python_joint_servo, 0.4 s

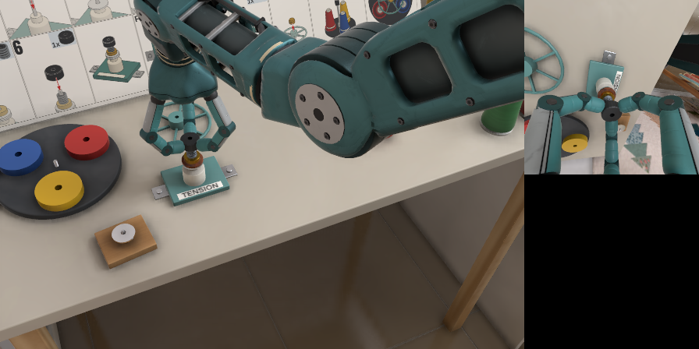R joints -20 35 54 -17 -68 -141, 551 159 79, -22 5 -97, -94 27 23, 22, tips 0 -20 135, 16 9 135, -16 9 136. Torso joints 836. Camera -4 287 648, 61 -27 -74, -38 -92 1
arm.servo_j([-0.350, 0.606, 0.948, -0.298, -1.185, -2.460])
arm.gripper.move(0.022)
arm.move_thumb(0.000, -0.020, 0.135)
arm.move_index(0.016, 0.009, 0.135)
arm.move_middle(-0.016, 0.009, 0.136)
torso.move(0.836)

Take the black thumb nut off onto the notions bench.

arm.servo_j([-0.338, 0.584, 1.006, -0.144, -1.134, -2.834])
arm.gripper.move(0.007)
arm.move_thumb(0.000, -0.013, 0.131)
arm.move_index(0.006, 0.003, 0.128)
arm.move_middle(-0.006, 0.003, 0.129)
